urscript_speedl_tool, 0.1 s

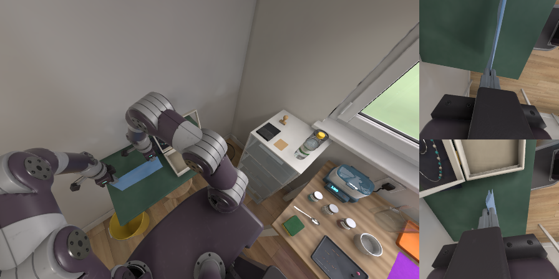R -311 680 365, -5 100 5, 61 7 -79, 2. L -471 681 240, -4 100 5, 60 6 -80, 2. Base. Camera 843, 0 81 59, 100 0 0

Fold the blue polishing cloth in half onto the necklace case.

speedl(in_tool([0.229, -0.029, -0.037, 0.24, -0.07, -0.05]), a=5) # right
rq_move(247) # right
speedl(in_tool([0.213, -0.018, -0.026, 0.17, 0.00, 0.00]), a=5) # left
rq_move(247) # left
set_base([0.000, 0.000, 0.00])
